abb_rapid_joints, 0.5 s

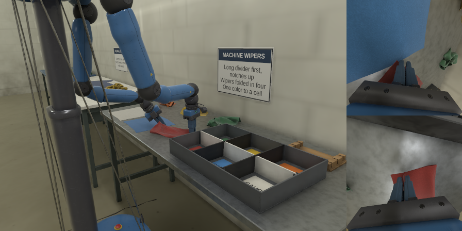R joints -20 15 71 0 -86 -91, 496 -66 35, 0 0 -100, -94 -35 0, 9. L joints -3 -16 95 17 -48 -120, 437 151 21, 52 -24 -82, 75 -34 57, 6. Torso joints 816. Base. Camera -264 -1117 512, 50 82 -29, 85 -53 -5
T_ROB_R: MoveAbsJ [-19.8,14.6,71.2,0.1,-85.7,-90.9], vmax, fine, tool0;
T_ROB_R: g_MoveTo 8.6;
T_ROB_L: MoveAbsJ [-2.6,-15.9,95.0,17.0,-47.5,-119.6], vmax, fine, tool0;
T_ROB_L: g_MoveTo 6.4;
Set_torso [815.6];
Set_base [0.0,0.0,0.0];

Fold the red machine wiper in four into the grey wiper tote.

T_ROB_R: MoveAbsJ [-19.8,14.7,71.1,0.1,-85.7,-90.9], vmax, fine, tool0;
T_ROB_R: g_MoveTo 25.9;
T_ROB_L: MoveAbsJ [-2.6,-15.8,94.9,17.0,-47.5,-119.6], vmax, fine, tool0;
T_ROB_L: g_MoveTo 24.4;
